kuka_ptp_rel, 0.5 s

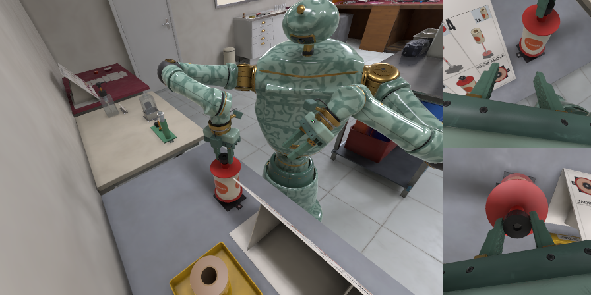R joints 128 50 -110 117 -106 100 -138, 449 -221 981, 0 0 -100, 18 98 0, 39. L joints 82 31 -58 133 96 -93 -132, 422 -12 1032, 31 -64 -70, -94 -32 -12, 56. Torso joints 248. Base. Camera 938 -3 1457, -71 -32 -63, -34 94 -10

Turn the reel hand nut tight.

R: PTP_REL {A1 -0.72, A2 0.15, A3 0.99, A4 -0.08, A5 -0.57, A6 0.74, A7 18.29}
R: GRIP(29.0)
L: PTP_REL {A1 0.14, A2 -0.03, A3 0.02, A4 -0.02, A5 0.11, A6 -0.05, A7 0.07}
